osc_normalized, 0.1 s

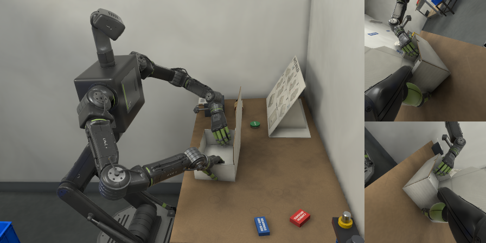R 447 -146 20, 35 7 -93, -2 100 7, 5, tips 14 50 123, 20 70 125, 4 71 125, -12 70 122, -27 71 109. L 450 126 18, 35 -15 -93, 4 99 -15, 8, tips 15 -35 124, 21 -57 124, 4 -60 124, -12 -60 121, -27 -60 109. Base. Camera 627 -1203 884, -23 85 -48, 97 20 -11

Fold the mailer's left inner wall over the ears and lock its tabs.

[-0.002, 0.002, 0.002, 0.000, 0.000, 0.000, 1.00, 0.000, 0.000, 0.000, 0.000, 0.000, 0.000, 0.000, 0.000, 0.000, 0.000, 0.000, 0.000, 0.000, 0.000, 0.000, 0.000, -0.004, -0.010, 0.000, 0.000, 0.000, 1.00, 0.000, 0.000, 0.000, 0.000, 0.000, 0.000, 0.000, 0.000, 0.000, 0.000, 0.000, 0.000, 0.000, 0.000, 0.000, 0.000, 0.000, 0.000]
